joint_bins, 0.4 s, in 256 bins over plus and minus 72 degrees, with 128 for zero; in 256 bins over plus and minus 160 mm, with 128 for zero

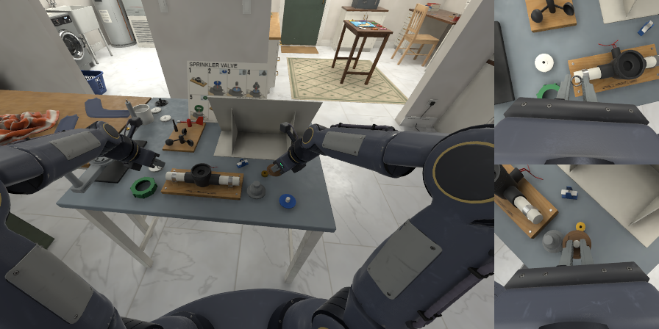R joints -23 17 -22 106 11 33 133, 511 -159 106, 41 32 -85, 61 -79 0, 13. L joints -14 19 -26 95 13 40 131, 555 255 125, 46 -24 -85, -46 -89 0, 21. Torso joints 390. Base. Head -6 46. Camera 53 -8 605, 69 -7 -72, -10 -100 0

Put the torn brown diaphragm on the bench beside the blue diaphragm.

147 132 133 135 141 116 107 0 128 128 128 128 128 128 128 23 128 128 128 128 128 128
